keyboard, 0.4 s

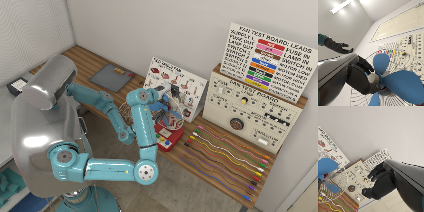R 75 811 847, 49 85 20, 55 -47 69, 34, tips 15 23 125, 21 71 125, 4 71 126. L 32 1017 947, 62 0 78, -47 79 38, 38, tips 15 -20 124, 21 -73 125, 4 -73 126. Base. Camera 1281, 2 71 70, 100 -2 0

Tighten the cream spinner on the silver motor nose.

L> a1 r2 k22 e1 l28 x1 thumb 0 -2 0 middle 0 1 0
